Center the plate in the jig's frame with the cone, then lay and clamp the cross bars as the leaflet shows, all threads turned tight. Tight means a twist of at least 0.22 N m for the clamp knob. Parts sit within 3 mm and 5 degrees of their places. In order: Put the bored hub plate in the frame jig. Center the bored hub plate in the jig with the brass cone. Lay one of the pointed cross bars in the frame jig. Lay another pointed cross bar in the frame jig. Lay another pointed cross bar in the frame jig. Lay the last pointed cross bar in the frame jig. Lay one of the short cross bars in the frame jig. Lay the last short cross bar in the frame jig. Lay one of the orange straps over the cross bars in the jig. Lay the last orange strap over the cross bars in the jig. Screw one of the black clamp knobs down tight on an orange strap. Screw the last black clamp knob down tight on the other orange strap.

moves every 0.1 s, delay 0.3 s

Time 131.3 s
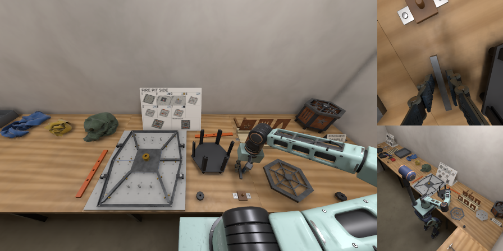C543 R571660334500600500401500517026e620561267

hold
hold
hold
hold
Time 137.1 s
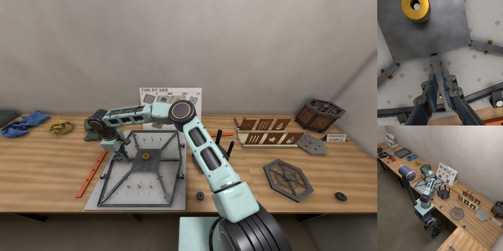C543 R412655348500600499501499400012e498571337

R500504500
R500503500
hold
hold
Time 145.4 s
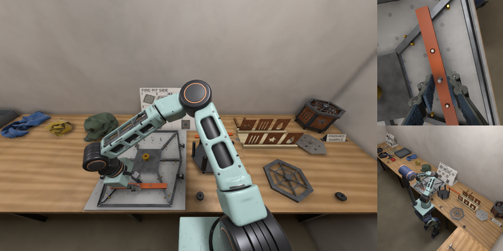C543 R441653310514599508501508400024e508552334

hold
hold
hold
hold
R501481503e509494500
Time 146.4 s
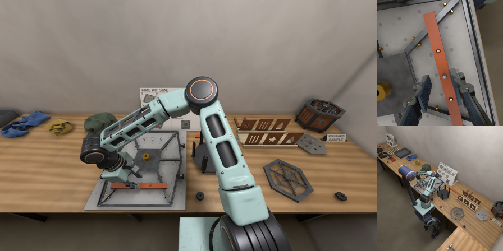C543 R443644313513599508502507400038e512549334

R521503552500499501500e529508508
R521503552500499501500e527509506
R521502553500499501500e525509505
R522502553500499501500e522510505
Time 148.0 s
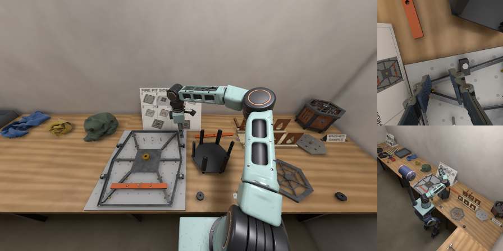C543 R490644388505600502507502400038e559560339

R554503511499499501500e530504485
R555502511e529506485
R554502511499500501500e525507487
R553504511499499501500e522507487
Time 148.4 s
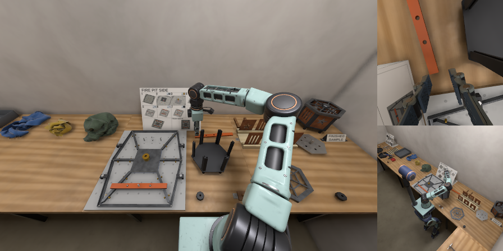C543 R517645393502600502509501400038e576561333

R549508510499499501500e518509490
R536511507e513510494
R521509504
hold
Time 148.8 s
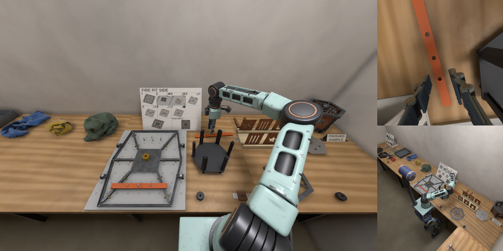C543 R540646398500600500510500401038e588564327

R500500500
hold
R499501500
R496510501
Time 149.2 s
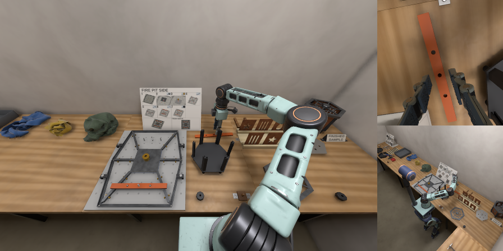C543 R547650400500600500511500401038e592567325

R493520502499501500500
R494524502
R498521501
R500512500501500500500
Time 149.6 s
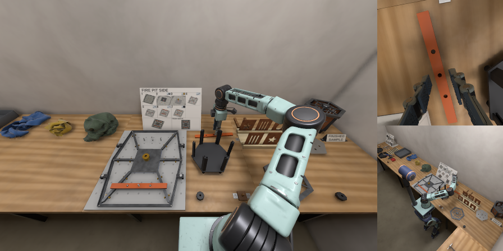C543 R547651400500600500510500401038e591567325

R500504500
hold
hold
R500500500500500500462
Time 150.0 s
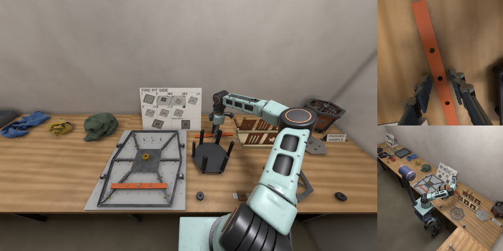C543 R545660400500600499510499400038e590571327

hold
hold
hold
hold
hold
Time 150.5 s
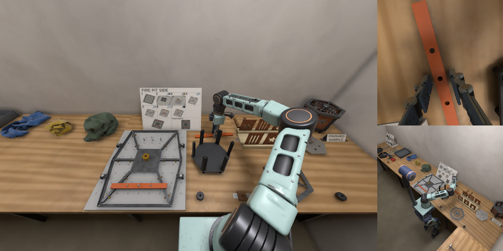C543 R545660400500600500510500400031e590571327

hold
hold
R493484499e498495500
R484469498e494486500
R469467496500501500500e486483505
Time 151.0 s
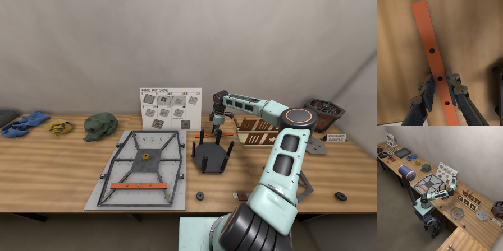C543 R545660400500600500510500400024e590571327

R455474494e479485510
R449479493499501500500e475487512
R448478493500501500500e473489513
R448480493500502500500e472490512
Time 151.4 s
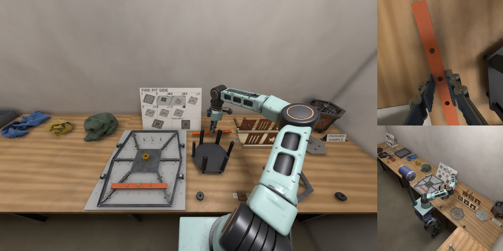C543 R538650400500600500509500400024e587566328

R448481493e470491512
R448482493e469493512
R447485493500501501500e467494512
R446491492e464497512
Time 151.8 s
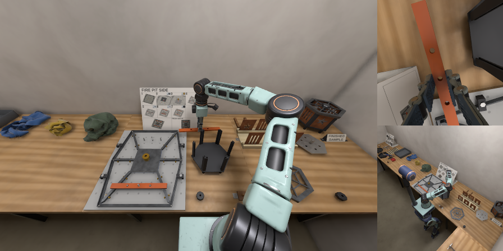C543 R519642397500600499507499400024e576561333

R445497492500501500500e462501512
R445503493500501500500e461504511
R445507493500501501500e459506510
R445510492500501501500e459509508
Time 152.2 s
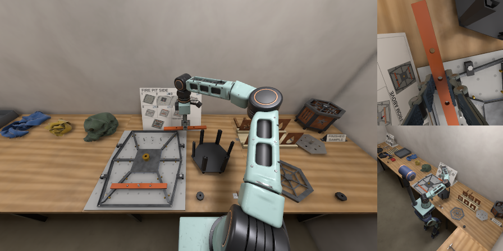C543 R493635393500600499505499400024e561559338

R445510492500501501500e457511507
R445511492501501501500e455510505
R447512493501501501500e454512503
R455514494e460513501
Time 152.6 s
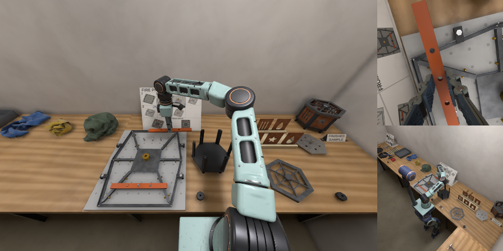C543 R469637389501600498504498400024e542561343

R463516495500501501500e468513499
R481510497e484509500
R494504499
hold
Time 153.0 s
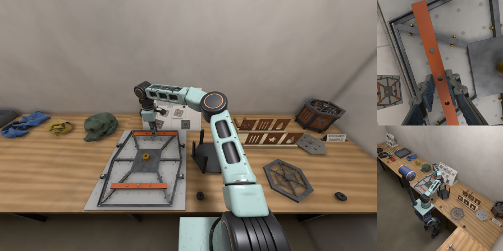C543 R447643386500600498502498400024e523567344

R501499500500500500500
hold
R499501501
R499504503501500500500
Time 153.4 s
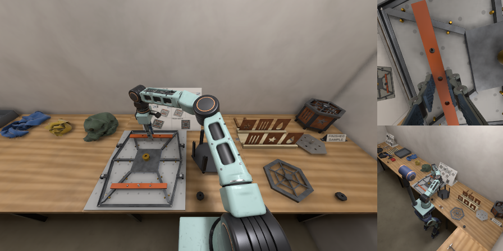C543 R442646385500600498501498400024e519569344

R500506502
R500505501
R500506500
R500507500
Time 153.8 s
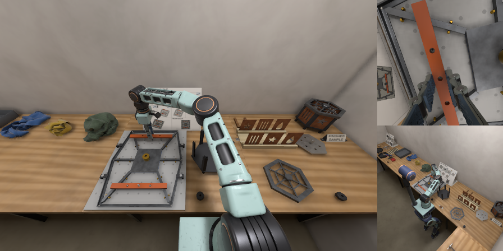C543 R441647386500600499502499400024e518570344

R500507500
R501505500
R500505500
R500506500
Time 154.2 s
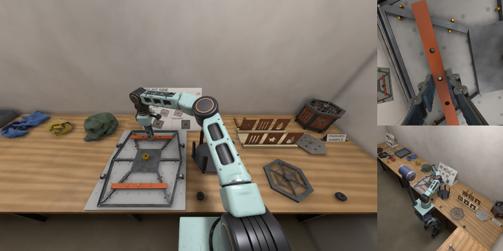C543 R441650386500600499502499400024e518571344

R500506500
R500505500
hold
hold
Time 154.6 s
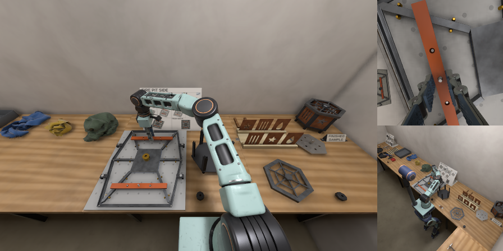C543 R441653386500600499502499400024e518572345

R500503500500500500514
hold
hold
hold
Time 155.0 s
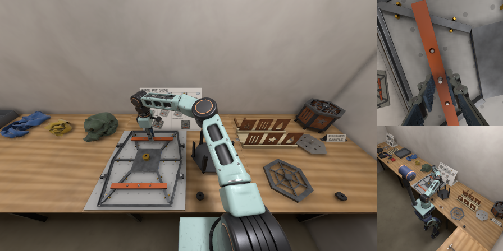C543 R441653386500600499502499400024e518573345

hold
hold
Re499496499
Re496485495
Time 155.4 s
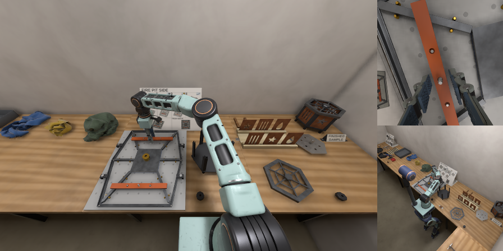C543 R441654386500600499502499400038e518573345

Re492477492
R499499499e489477491
Re488478490
Re486479489
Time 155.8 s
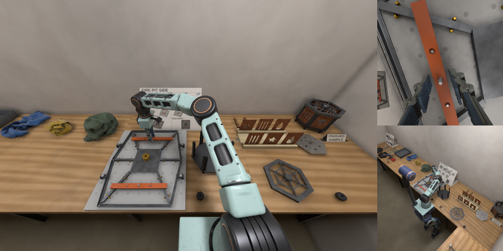C543 R441654386500600499501499400038e517570344

Re486480488
Re486482488
Re485483487
Re484485487
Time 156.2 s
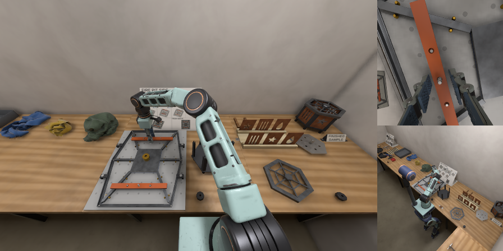C543 R441654386500600499501499400038e512561340

Re483488487
Re483490487
R500499500e488493490
Re495496495
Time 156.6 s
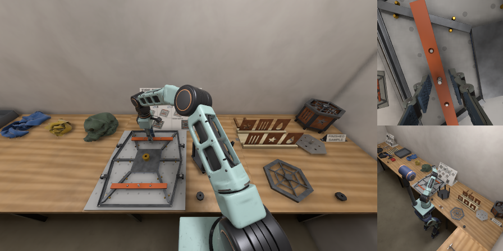C543 R441655386500600499501499400038e505554334

hold
hold
hold
R500481500500500501514
